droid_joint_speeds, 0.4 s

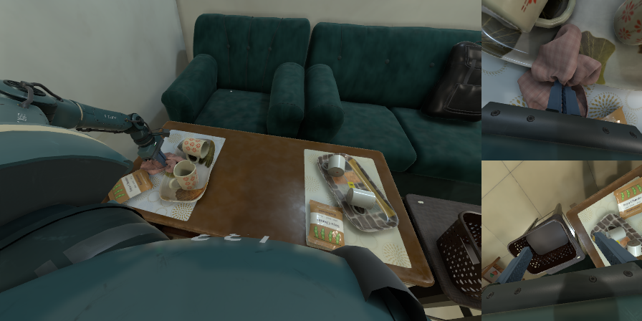R joints 111 73 -97 100 -82 102 -153, 423 -402 844, 0 0 -100, 0 100 0, 110. L joints 74 78 -122 64 -48 48 -96, 354 578 519, 12 -23 -97, -87 -48 1, 3. Torso joints 175. Base. Head 32 49. Camera 95 40 1100, 56 35 -75, 52 -85 0

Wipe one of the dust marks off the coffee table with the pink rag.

[0.00, 0.00, 0.00, 0.00, 0.00, 0.00, 0.00, 0.00, 0.16, -0.04, -0.04, 0.47, -0.46, -0.20, 0.66, 1.00, 0.000, 0.000, 0.000, 0.000, 0.00, 0.00]
